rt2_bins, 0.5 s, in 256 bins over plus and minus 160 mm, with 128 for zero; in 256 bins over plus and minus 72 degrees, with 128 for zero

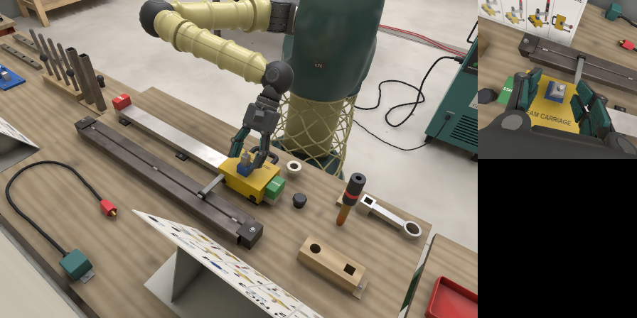R 791 -96 986, 58 -15 -80, -26 -97 -1, 64. Base. Camera 1385 94 1611, -66 -24 -71, -35 94 1

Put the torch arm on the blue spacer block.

0 86 175 184 126 131 161 109 128 128 128
